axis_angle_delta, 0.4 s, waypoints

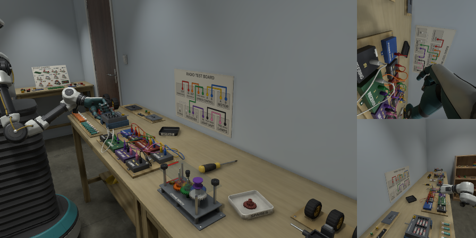R 449 -454 166, 18 -83 -53, 98 17 7, 43, tips 15 8 121, 15 88 124, 7 43 74, -10 40 66, -22 39 59. Base. Camera 82 -1684 533, 53 79 -31, 82 -57 -3

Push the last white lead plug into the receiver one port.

position: -1.7 0.2 6.1; rotation: -0.01 -0.03 -1.00 14.1; gripper: 4.9; thumb: 0.1 -0.5 0.3; index: 0.0 0.3 0.2; middle: 0.0 0.0 0.0; ring: 0.0 0.0 -0.1; little: 0.0 0.0 0.0
base: 0.0 0.0 0.0
